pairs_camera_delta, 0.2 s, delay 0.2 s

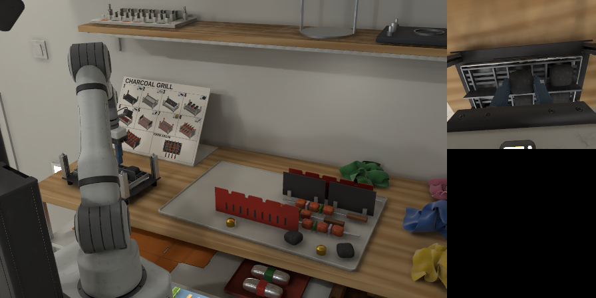R -381 35 1603, 3 91 42, 85 20 -49, 41. Base. Camera 1638, -3 -91 -42

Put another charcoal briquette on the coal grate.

position x=+1 y=+18 z=+7 rotation rx=+0.1 ry=+0.0 rz=+0.0 grip=-11 | base forward=+0 left=+0 turn_left=+0.0
